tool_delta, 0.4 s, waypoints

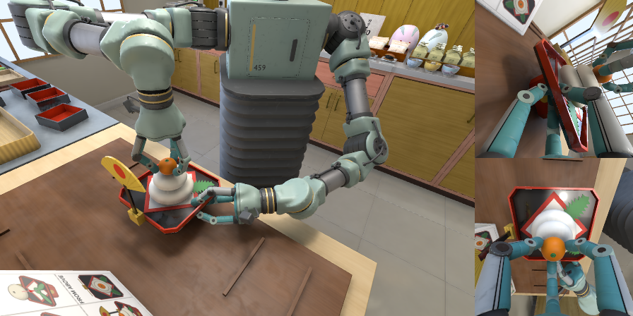R -137 349 397, 0 100 -1, 89 0 46, 39, tips 0 -28 144, 19 17 144, -27 11 144. L -73 440 356, -99 12 -3, -12 -99 0, 0, tips 0 12 144, 5 -4 148, -4 -4 145. Base. Camera 515, 3 63 78, 100 -5 0

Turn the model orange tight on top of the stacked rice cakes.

R500501501500500416485t500503499i499496499m500500500 L500499501500500500539t500475484i463522462m532520467 B500500500
